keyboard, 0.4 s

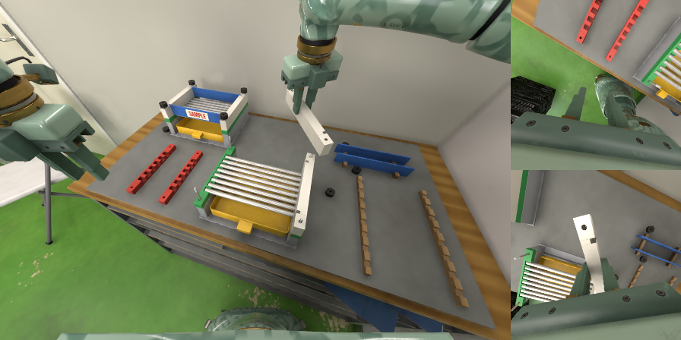R 121 233 406, 5 99 14, 96 -9 27, 21. L -301 236 192, 0 100 1, 100 0 -2, 36. Base. Head 0 50. Camera 456, 0 77 64, 100 0 0

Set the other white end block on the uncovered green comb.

R> a88 r16 s32 k3 e13 j3 x9
